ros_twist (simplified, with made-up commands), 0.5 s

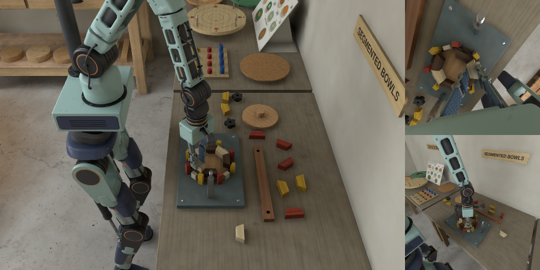R 345 -160 91, 1 0 -100, -71 -70 -1, 23. Base. Camera 367 -1033 1042, -1 72 -69, 100 0 0

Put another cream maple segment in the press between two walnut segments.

twist: {linear: {x: 0.002, y: 0.002, z: -0.044}, angular: {x: 0.00, y: 0.00, z: 0.00}}
gripper: {position: 0.012}
cmd_vel: {linear: {x: 0.000, y: 0.000}, angular: {z: 0.000}}
